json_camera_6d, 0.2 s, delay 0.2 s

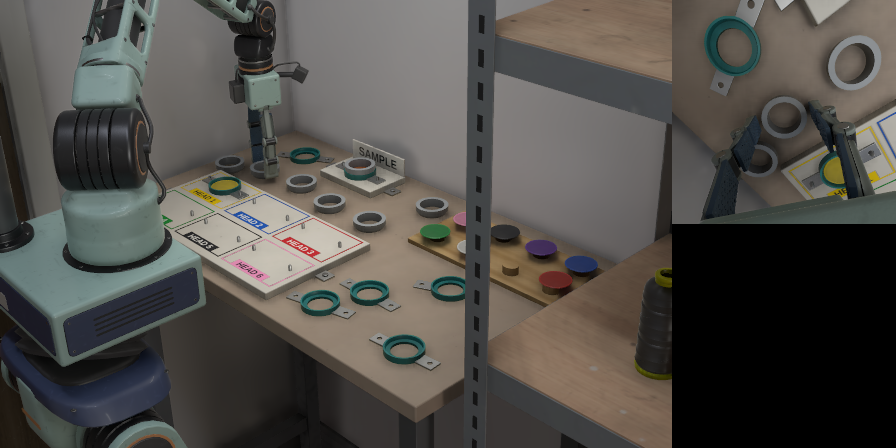R -137 -122 2066, 5 88 47, 36 42 -83, 68. Base. Camera 876, -5 -88 -47
{"arm": {"position": [-0.137, -0.122, 2.066], "rotation": [0.931, -0.210, 0.300, 0.363, 0.420, -0.832], "gripper": 0.068}, "base": [0.000, 0.000, 0.000]}

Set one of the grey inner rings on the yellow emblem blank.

{"arm": {"position": [-0.137, -0.123, 2.066], "rotation": [0.930, -0.211, 0.300, 0.363, 0.420, -0.832], "gripper": 0.051}, "base": [0.000, 0.000, 0.000]}
